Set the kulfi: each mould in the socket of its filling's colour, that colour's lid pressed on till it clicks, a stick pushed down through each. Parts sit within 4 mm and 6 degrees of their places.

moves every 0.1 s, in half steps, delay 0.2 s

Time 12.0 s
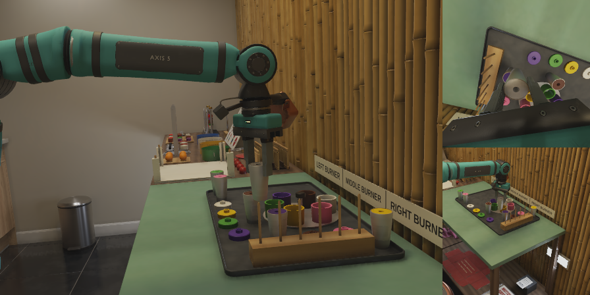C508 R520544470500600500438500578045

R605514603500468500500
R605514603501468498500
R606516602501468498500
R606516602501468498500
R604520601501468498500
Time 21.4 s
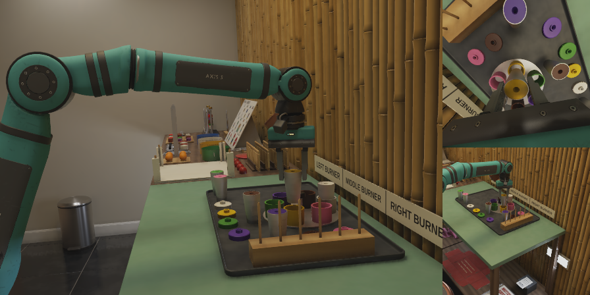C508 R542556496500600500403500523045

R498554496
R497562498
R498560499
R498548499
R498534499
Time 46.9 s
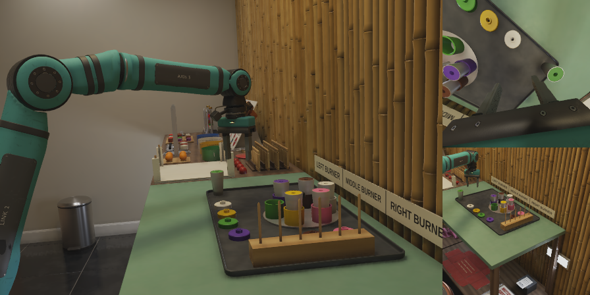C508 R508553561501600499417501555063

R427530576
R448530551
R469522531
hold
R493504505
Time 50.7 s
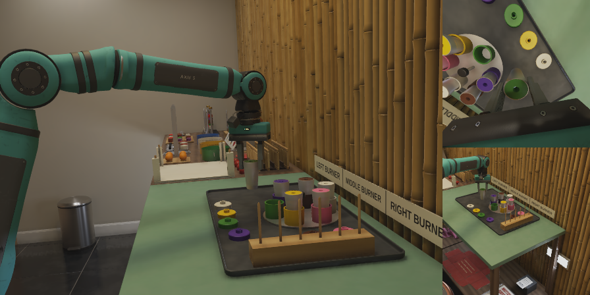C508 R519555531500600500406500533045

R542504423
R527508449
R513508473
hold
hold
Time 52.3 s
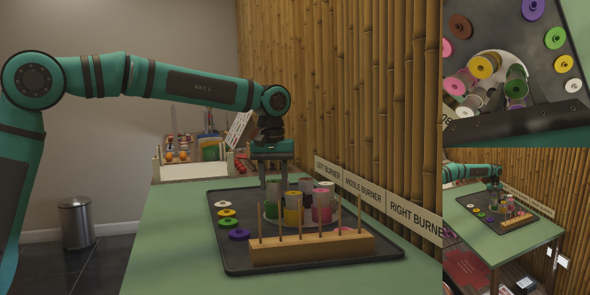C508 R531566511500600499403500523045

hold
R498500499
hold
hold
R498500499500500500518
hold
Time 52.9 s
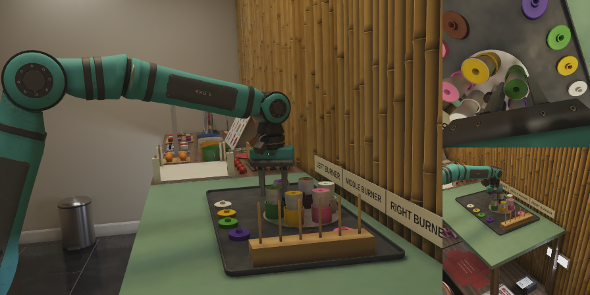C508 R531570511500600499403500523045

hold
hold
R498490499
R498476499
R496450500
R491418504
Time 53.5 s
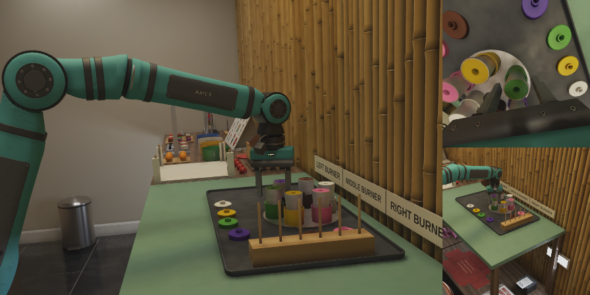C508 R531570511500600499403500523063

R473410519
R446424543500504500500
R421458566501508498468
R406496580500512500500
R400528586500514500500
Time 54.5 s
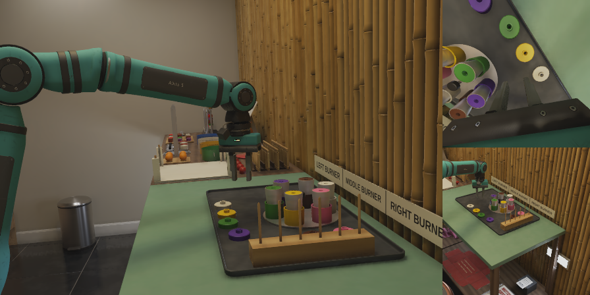C508 R509563531500600499406500533031

R441552547500510500500
R460540530
R477526517
R487514506
hold
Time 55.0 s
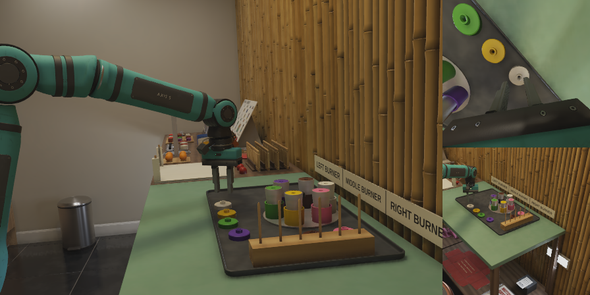C508 R497574541500600499408500540031

hold
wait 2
R498506499
R498516499
R498528499
R498534499
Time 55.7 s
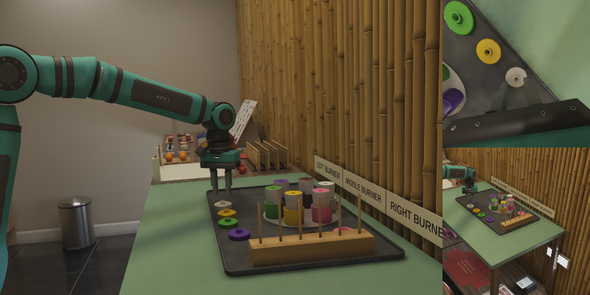C508 R496576542500600499408500540031

R498532499
R498524499
hold
R498504499
hold
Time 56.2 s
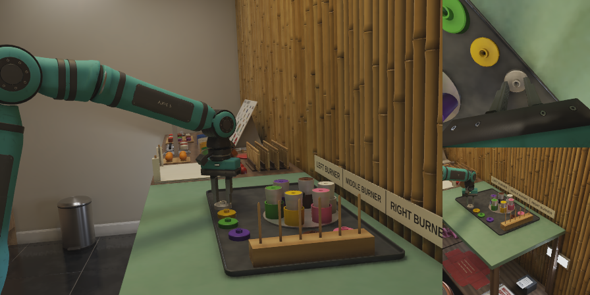C508 R496582542500600499408500540031

R498500499501500498479
hold
hold
R498500499500500500500
R498496499
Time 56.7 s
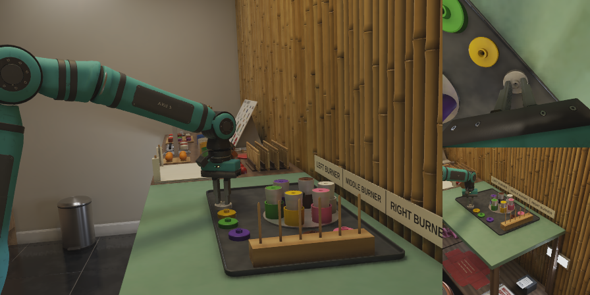C508 R496582542500600500408500540016

R498484499500500500494
R501466498
R510432494
R526404487
R554394478
R581400468
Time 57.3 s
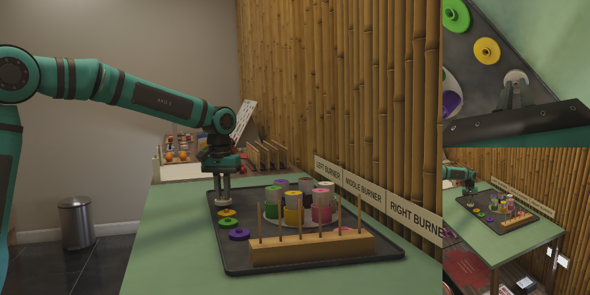C508 R497577542500600500408500540016

R607420457
R622438452
R629452447
R633462445
R635468445
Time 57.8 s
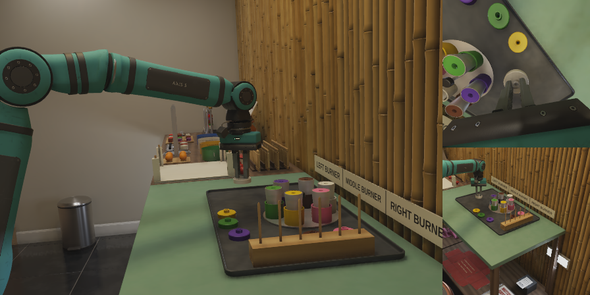C508 R514561535500600500408500540016

R636470446
R637472445
R637472445
R635476445
R632482446
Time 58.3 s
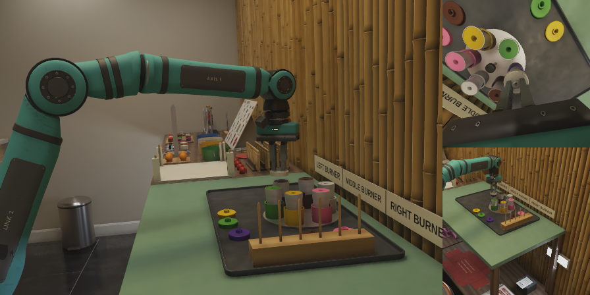C508 R540555525500600500408500540015

R617494452
R600504458
R570514471
R540518482
R518514492
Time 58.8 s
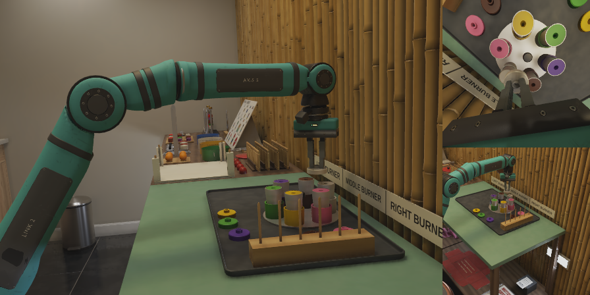C508 R563554516500600500408500540015

hold
hold
R499500497
hold
hold
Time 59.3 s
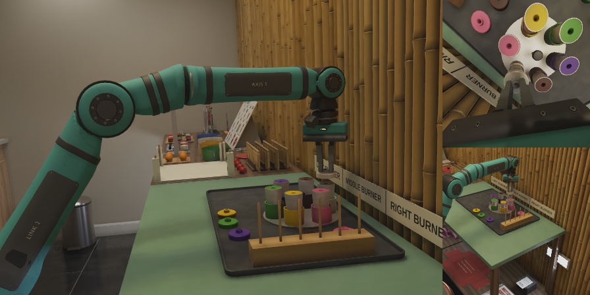C508 R567556515500600500408500540015

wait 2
R497508498
R497518498
R497530498
R498538499
R498544499
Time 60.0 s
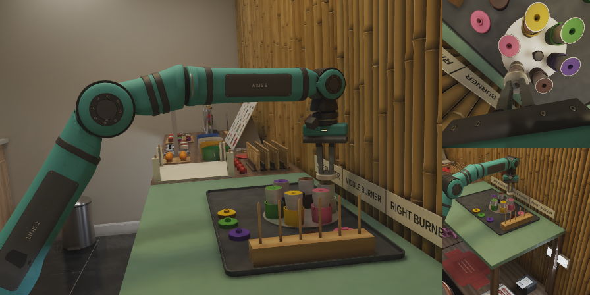C508 R567558515500600500408500540015

R498546499
R498542499
R498546499
hold
hold
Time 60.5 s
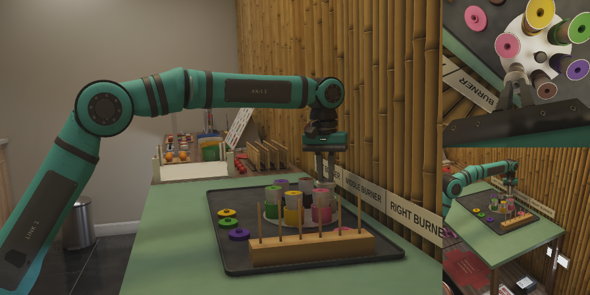C508 R567563515501600500408501540015

hold
hold
R499524497
R499504497499500502516
R499500497
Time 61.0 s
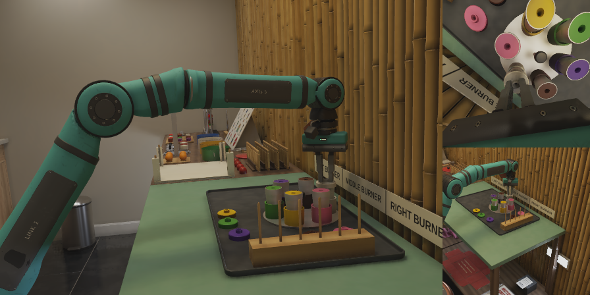C508 R567563515501600500408501540015

hold
R497498498
R497496498
R496486495
R496472486
R498458460500502500500
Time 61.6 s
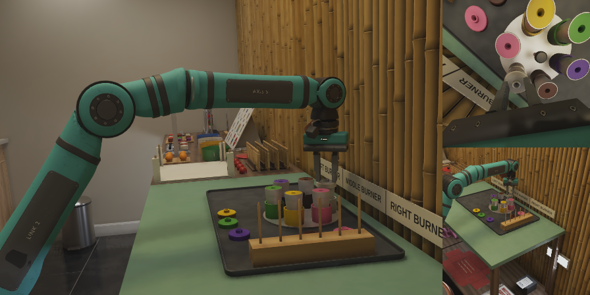C508 R567563515500600500408500540031

R498452427500506500500
R498466395500510500500
R498486374500514500500
R497510365500514500500
R498530363500516500500
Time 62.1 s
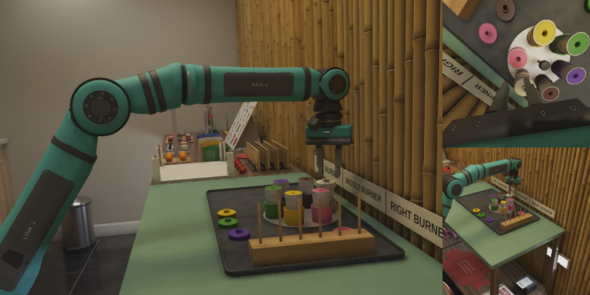C508 R567557504500600500410500543031

R498548370500516500500
R497564383499516497500
R498574411498514499500
R498576439498510499500
R497562464500508500500
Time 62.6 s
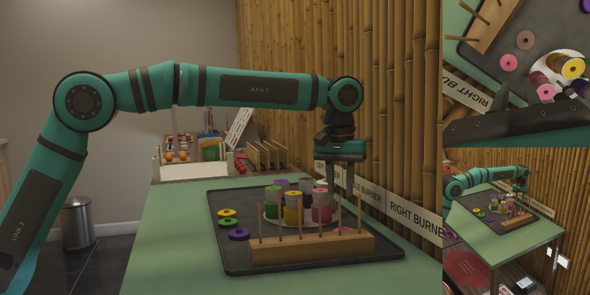C508 R567565480500600500414500552031

R497546482500504500500
R498526492
hold
hold
hold
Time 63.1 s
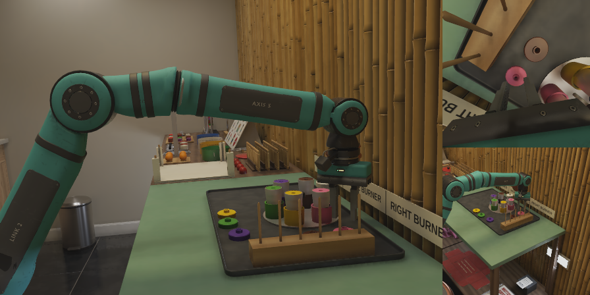C508 R567575474500600500417500555031

hold
R498506499
R498516499
R498528499
R498534499
R498530499
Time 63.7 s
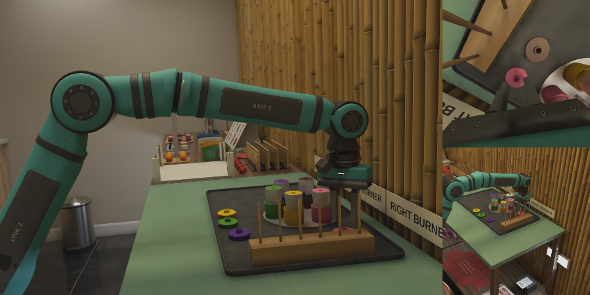C508 R567577474500600500417500555031

R498524499
hold
hold
hold
R497498498500500500478
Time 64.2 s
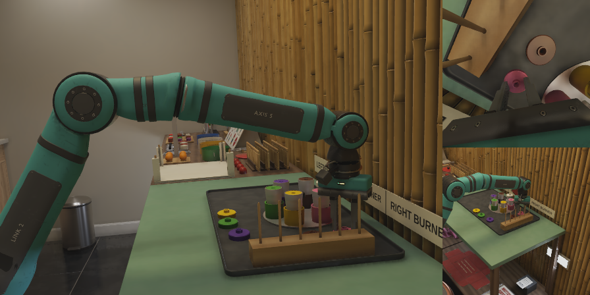C508 R567582474500600500417500555031

hold
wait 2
R498496499
R497484501
R497466501
R495434509
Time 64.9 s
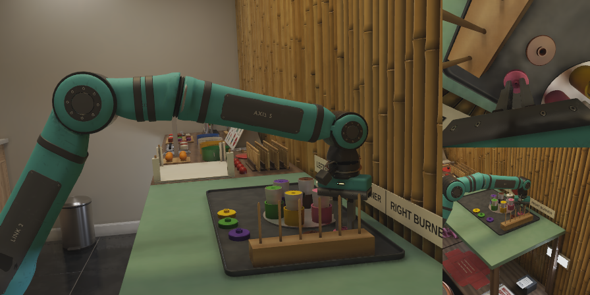C508 R567582474500600500417500555016

R491404520
R485388542
R478382563
R471394583
R467408594
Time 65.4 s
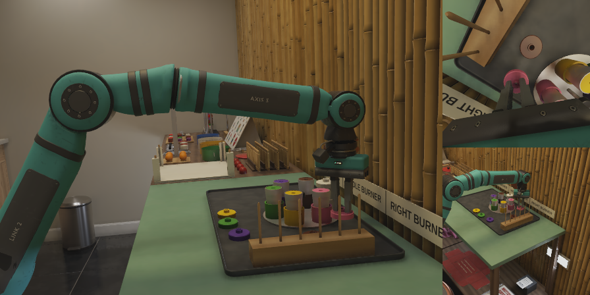C508 R566569478500600500417500555016

R466434596
R469460586
R478488563
R485506538
R492510518
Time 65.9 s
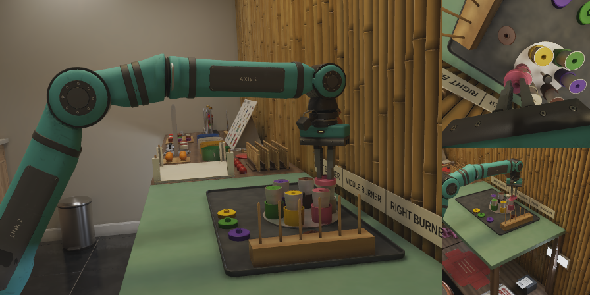C508 R560555495500600499417500555016

hold
hold
hold
hold
R498508499
R498520499
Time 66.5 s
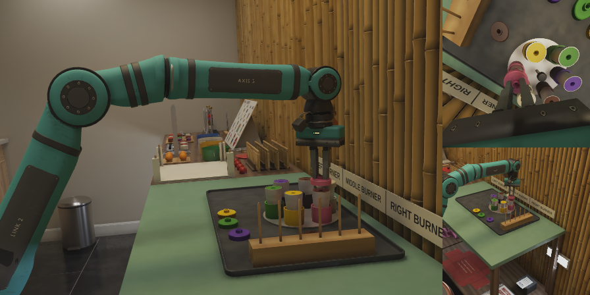C508 R559557498500600500417500555016

R497532498
R497538498
R497544498
R498546499
R498542499
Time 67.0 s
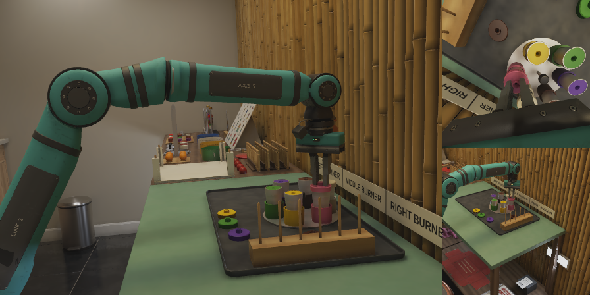C508 R559561498500600500417500555016

R498544499
R499546497
hold
hold
hold
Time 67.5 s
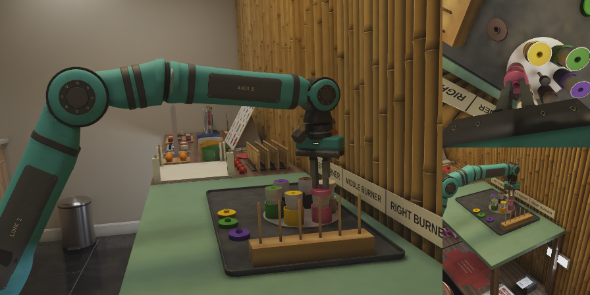C508 R559563498501600500417501555016

R498524499
R498504499499500502515
R498500499
R497498498500500500500
hold
hold
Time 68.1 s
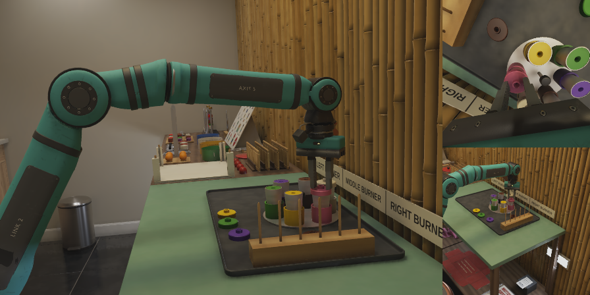C508 R559563498500600500417500555029

R495486497
R489472496
R463456488
R432448478
R400466469
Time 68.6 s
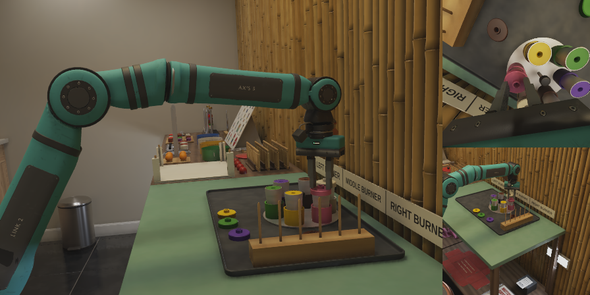C508 R559562498500600500417500555031

R379490461
R371518459
R368536457
R368544457
R370548458
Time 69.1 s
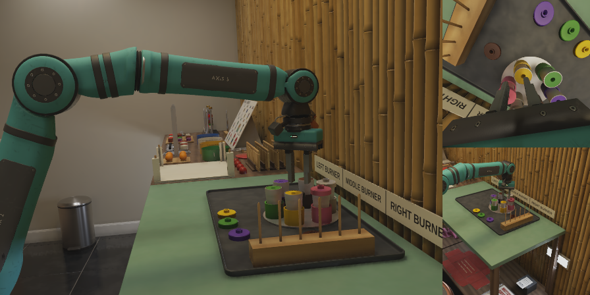C508 R543558493500600500417500555031

R371550459
R377552462
R391552465
R408548471
R436540479
